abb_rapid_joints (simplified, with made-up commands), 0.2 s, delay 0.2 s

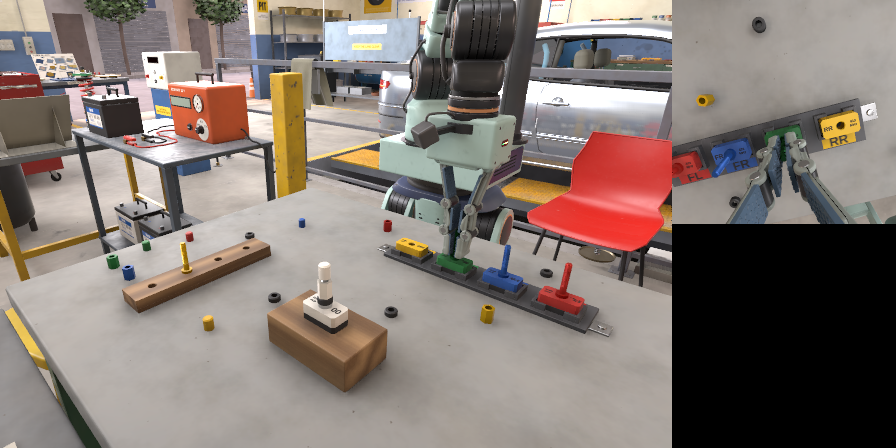R joints -43 25 -9 112 5 44 31, 393 264 934, 0 0 -100, 0 -100 0, 6. Torso joints 359. Base. Camera 917 512 1201, -67 -63 -39, -68 73 -1
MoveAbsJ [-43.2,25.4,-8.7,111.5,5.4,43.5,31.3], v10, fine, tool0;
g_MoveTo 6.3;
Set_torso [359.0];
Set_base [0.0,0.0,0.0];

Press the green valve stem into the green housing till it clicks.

MoveAbsJ [-42.8,27.5,-8.3,111.7,5.9,41.4,30.9], v50, fine, tool0;
g_MoveTo 0.4;
